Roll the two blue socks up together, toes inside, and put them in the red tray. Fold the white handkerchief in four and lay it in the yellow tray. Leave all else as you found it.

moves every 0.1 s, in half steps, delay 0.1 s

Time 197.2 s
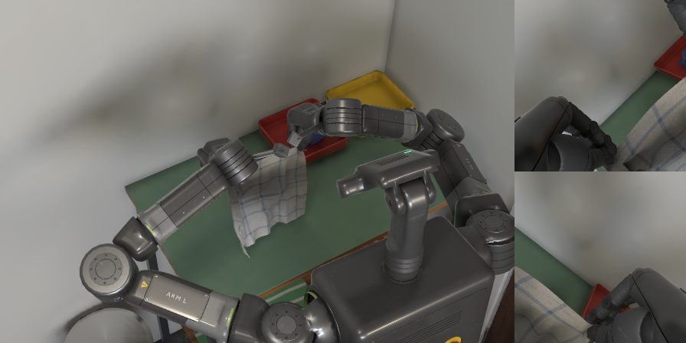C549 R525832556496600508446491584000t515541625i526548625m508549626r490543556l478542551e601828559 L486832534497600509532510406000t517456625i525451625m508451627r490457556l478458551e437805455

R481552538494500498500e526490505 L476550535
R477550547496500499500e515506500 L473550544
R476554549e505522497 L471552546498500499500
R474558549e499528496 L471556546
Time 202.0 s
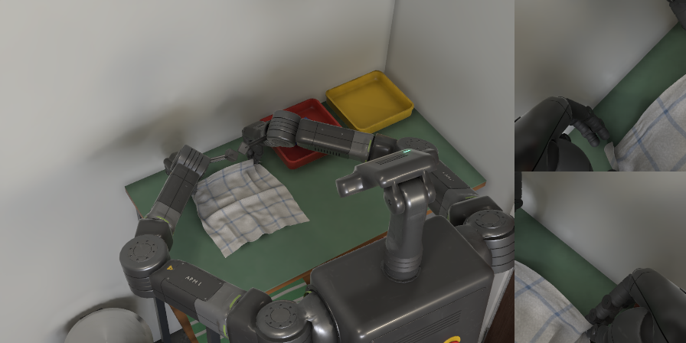C549 R500889599499600502446498584000t515541625i526548625m508549626r490543556l478542551e590843553 L460888577499600501532502405034t515478625i524429625m506429625r490460566l479461560e449831476

L502472494500510500500
L501470490500516500500
L502476486502524501500
L500480484502530501500
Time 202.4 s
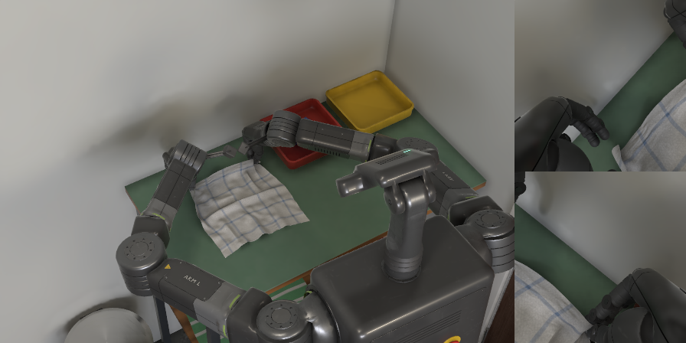C549 R500889599499600502446498584000t515541625i526548625m508549626r490543556l478542551e590843553 L460883576499600502525502403034t515478625i524429625m506429625r490460566l479461560e448828475

L500484484500534500500
L501484482500538500500
L501486482501538498500
L499486481502538499500
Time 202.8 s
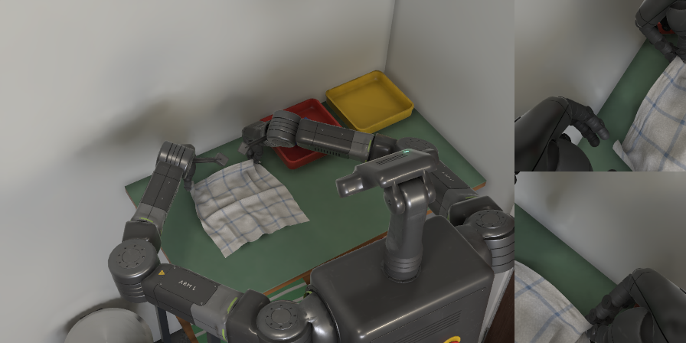C549 R500889599499600502446498584000t515541625i526548625m508549626r490543556l478542551e590843553 L460880573500600502501502400034t515478625i524429625m506429625r490460566l479461560e445828470

L501486482502536501500
L500486484500530500500
L501490488500524500500
L503492490500518500500
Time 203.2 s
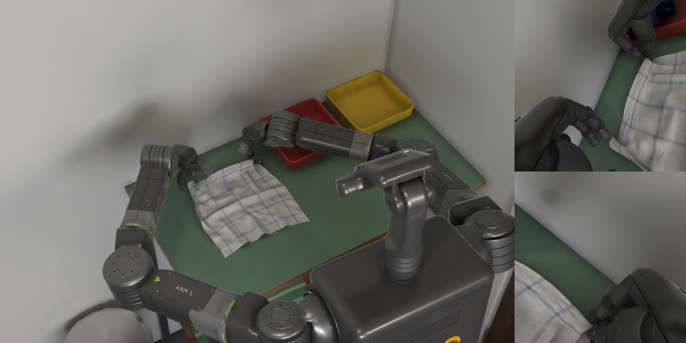C549 R500889599499600502446498584000t515541625i526548625m508549626r490543556l478542551e590843553 L459877569501600503473504404034t515478625i524429625m506429625r490460566l479461560e443829467

L502496494500510500500
hold
hold
hold
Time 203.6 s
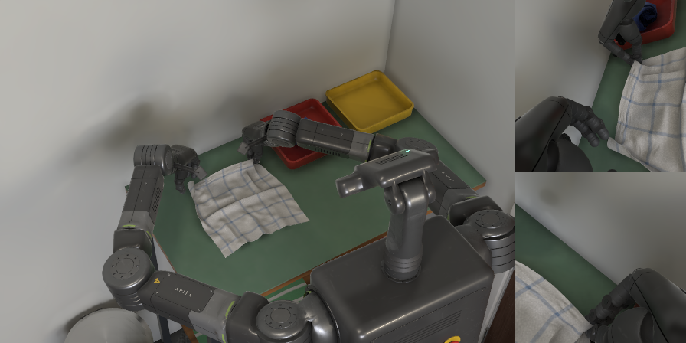C549 R500889599499600502446498584000t515541625i526548625m508549626r490543556l478542551e590843553 L459876568501600503467504406034t515478625i524429625m506429625r490460566l479461560e443829467

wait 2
L504498501499506502500t500505500i500495500m500495500
L505500504499514502500t500508500i500492500m500492500
L506504508498522501500
L506506510497530503500e520500534
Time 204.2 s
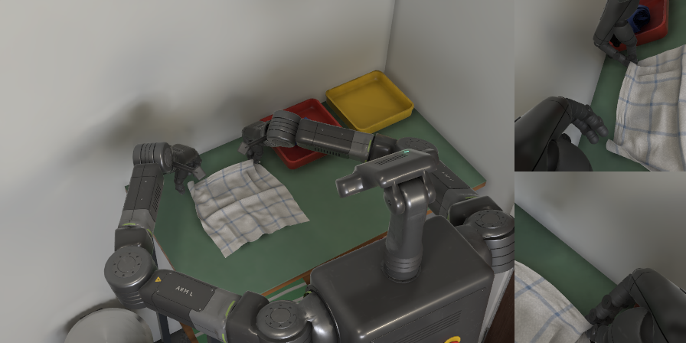C549 R500889599499600502446498584000t515541625i526548625m508549626r490543556l478542551e590843553 L460877569501600503460503408046t515483625i524423625m506423625r490460566l479461560e444829468

L507506512497536503500
L507506512497538503500
L507508512497538503500
L507508512497538503500
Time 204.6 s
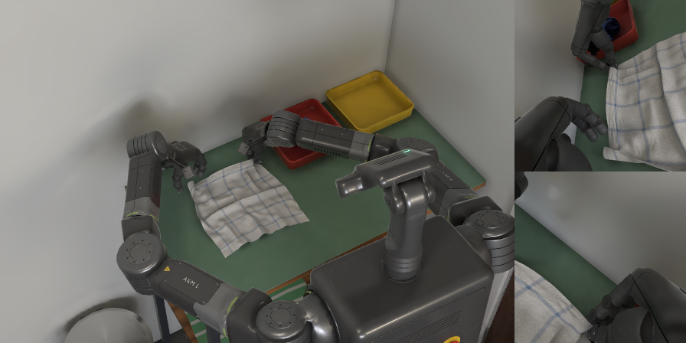C549 R500889599499600502446498584000t515541625i526548625m508549626r490543556l478542551e590843553 L460879572499600500438500422050t515486625i524421625m506421625r490460566l479461560e449830476

L507508512497538503500
L507508512496536505500
L506506508497528503500
L504506507497522503500
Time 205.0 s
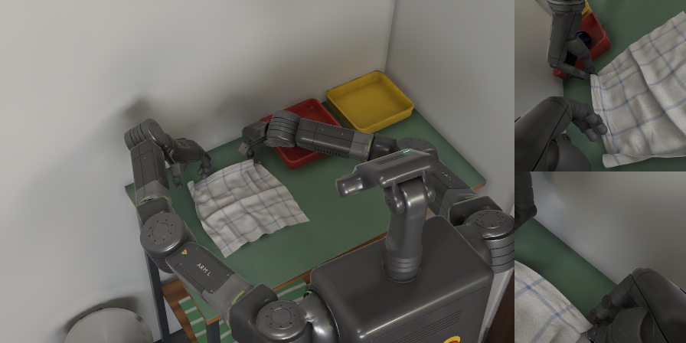C549 R500889599499600502446498584000t515541625i526548625m508549626r490543556l478542551e590843553 L461881575497600498419496442050t515486625i524421625m506421625r490460566l479461560e459829488

L503508505498518501500
L506506500499512502500
L506504493
hold
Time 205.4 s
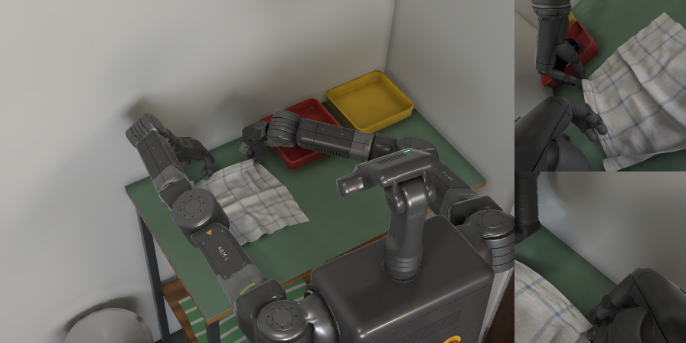C549 R500889599499600502446498584000t515541625i526548625m508549626r490543556l478542551e590843553 L462883576496600498413495451050t515486625i524421625m506421625r490460566l479461560e474825500

hold
hold
hold
hold
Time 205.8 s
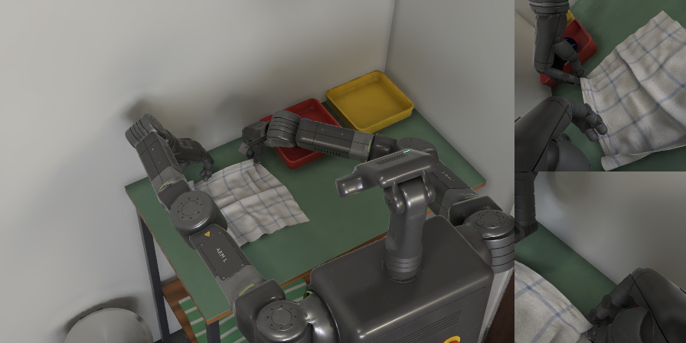C549 R500889599499600502446498584000t515541625i526548625m508549626r490543556l478542551e590843553 L462883576496600498413495451050t515486625i524421625m506421625r490460566l479461560e474825499

hold
L502500494502494501500
L505502491501488502500
L504504487501484502500
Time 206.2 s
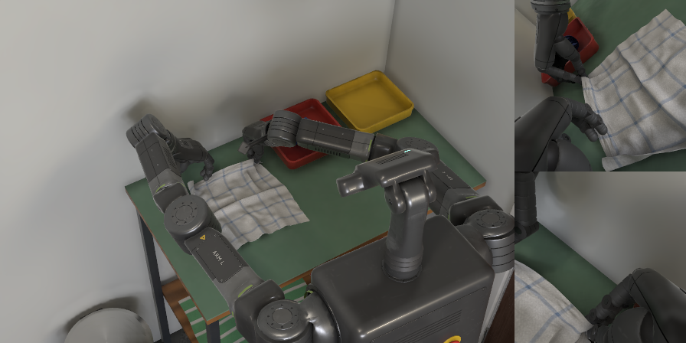C549 R500889599499600502446498584000t515541625i526548625m508549626r490543556l478542551e590843553 L462884576495600498414495449050t515486625i524421625m506421625r490460566l479461560e470827497

L506506487505476504500
L508512488507470504500e443518443
L508520488506474502500
L504526493504484501500
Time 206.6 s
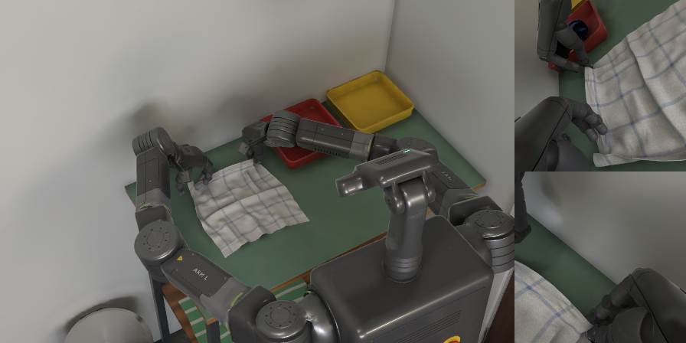C549 R500889599499600502446498584000t515541625i526548625m508549626r490543556l478542551e590843553 L462886573492600500425494434050t515486625i524421625m506421625r490460566l479461560e456832485

L494524492
L484516489
L477504487
L475500487
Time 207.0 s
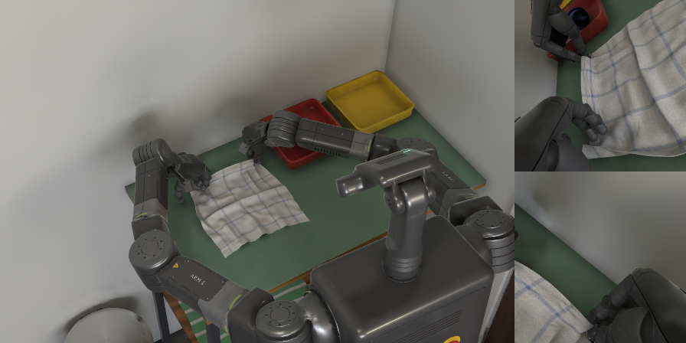C549 R500889599499600502446498584000t515541625i526548625m508549626r490543556l478542551e590843553 L460891572492600501428495430050t515486625i524420625m506421625r490460566l479461560e454834481

L475502485
L475502485
L479504486i500503500
L484506489i500505500
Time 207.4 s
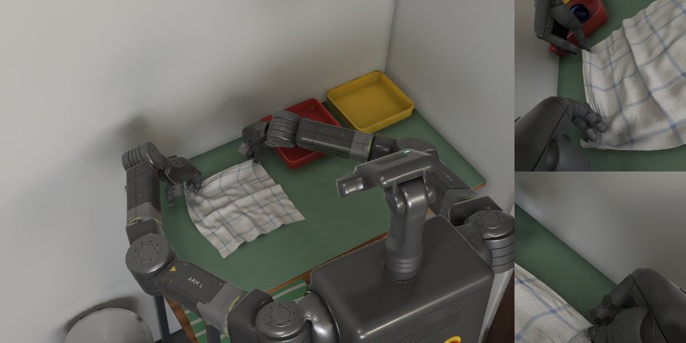C549 R500889599499600502446498584000t515541625i526548625m508549626r490543556l478542551e590843553 L455891569493600501428495430052t515486625i524417625m506421625r490460566l479461560e452835479

L489506493
L493504494498500501500i499509500
L496494491i498510500
L499478487i498512500
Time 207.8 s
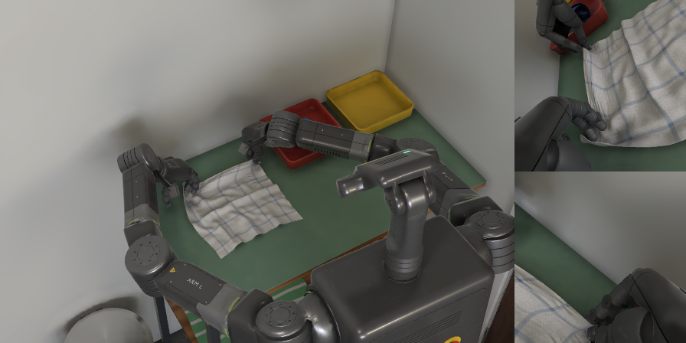C549 R500889599499600502446498584000t515541625i526548625m508549626r490543556l478542551e590843553 L453891569493600501428496431052t515486625i524416626m506421625r490460566l479461560e452835479

L506456487i499505500
L510440486i500498500e481470484
L508446486i501496500
L507460489i501496500
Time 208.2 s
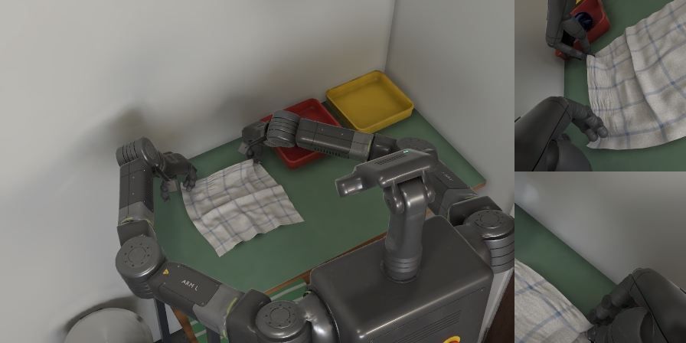C549 R500889599499600502446498584000t515541625i526548625m508549626r490543556l478542551e590843553 L454882566492600500428495430049t515486625i523424625m506421625r490460566l479461560e448831475

L504478495
hold
hold
hold
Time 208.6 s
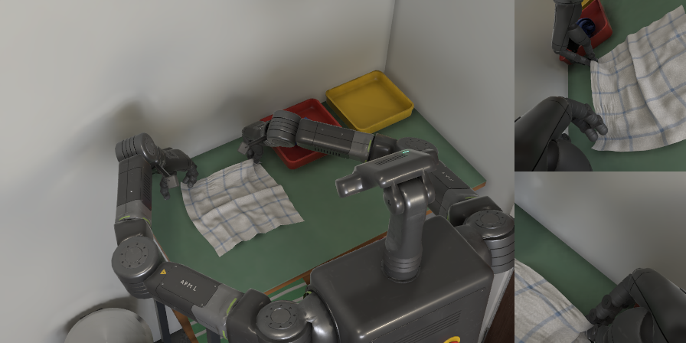C549 R500889599499600502446498584000t515541625i526548625m508549626r490543556l478542551e590843553 L454879565492600500428495430050t515486625i524421625m506421625r490460566l479461560e447829474

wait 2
Rt502521491i495492497m498491494r500500501 Lt500497500i500501500m500501500
Rt501503497i498506500m499506498r500499504l501498502 Lt500492499i500504499m500504499r500500499l500500499
Rt500483499i501521501m499522500r500498508l500499504 Lt500497500i500502500m500501500r500499500l500499500
Rt500475500i501526500m499524500r500499505l500498505 Lt500501500m500501500r500500501l500500501
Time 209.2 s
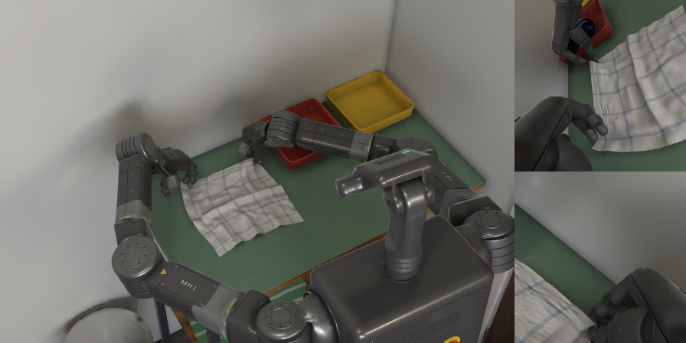C549 R500889599499600502446498584000t516541624i524552626m508553625r490542558l478540552e590843553 L454879565493600500428495431043t515481624i524423625m506423625r490460566l479461559e447829474

Rt499476500i500522499m499522500 Lr500500501l500500501
Rt499488500i498511499m499511499r500500502l500500502
Rt500496500m499504500l501500502
Rr500500502
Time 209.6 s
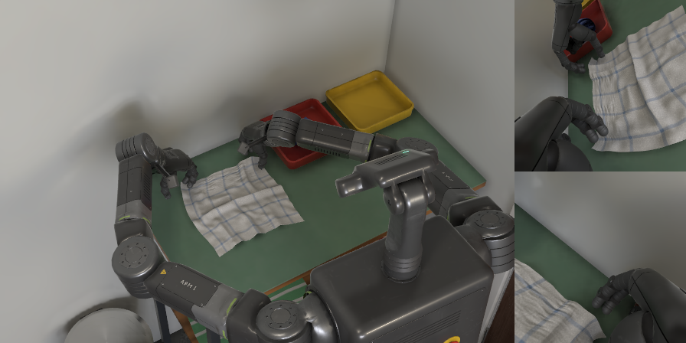C549 R500889599499600502446498584045t515517624i524577625m507578625r490541563l478540557e590843553 L454879565493600500428495431046t515484624i524423625m506423625r490460567l479461560e447829474

Rr500500502l501500502
Rl500500502
Rr500499501
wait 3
R502496501
hold
hold
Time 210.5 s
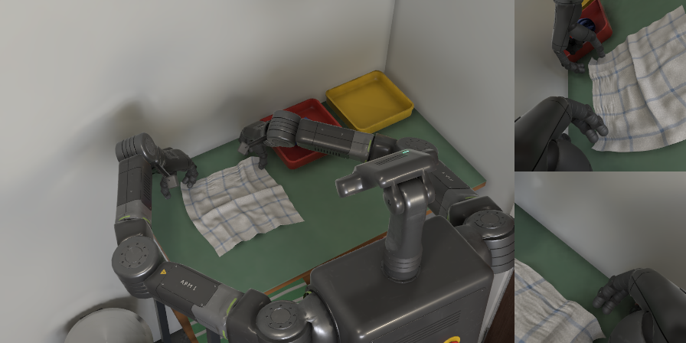C549 R500889599499600502446498584046t515516624i523577625m506577625r490540566l478539560e590843553 L454879565493600500428495431046t515484624i524423625m506423625r490460567l479461560e447829474

R500498500
hold
hold
hold
